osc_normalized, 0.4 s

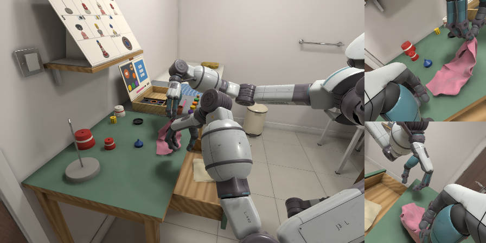R 845 -149 906, -1 23 -97, -1 97 23, 0, tips 22 52 150, 30 69 153, 6 69 153. L 748 56 876, 0 0 -100, -100 1 0, 34, tips 21 -31 153, 29 -85 154, 6 -85 154. Base. Camera 611 691 1359, 19 -85 -49, -97 -24 3

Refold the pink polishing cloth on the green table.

[0.000, 0.000, 0.000, 0.000, 0.000, 0.000, 0.99, 0.000, 0.000, 0.000, 0.000, 0.000, 0.000, 0.000, 0.000, 0.000, 0.034, -0.058, -0.018, -0.004, 0.009, 0.068, 0.46, -0.001, -0.007, 0.000, 0.000, 0.006, 0.000, 0.006, 0.000, 0.000, 0.000, 0.000, 0.000]
